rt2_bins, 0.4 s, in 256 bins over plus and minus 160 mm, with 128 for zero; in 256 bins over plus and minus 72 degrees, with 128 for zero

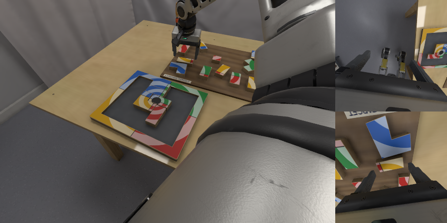R 477 -568 820, 11 -22 -97, 89 46 0, 91. L 388 111 1068, 0 0 -100, 0 -100 0, 110. Base. Head -46 52. Camera 93 -54 1191, 43 -45 -78, -72 -70 0

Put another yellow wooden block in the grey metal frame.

0 129 128 128 127 128 128 45 128 128 128 128 128 128 0 128 128 128 128 128
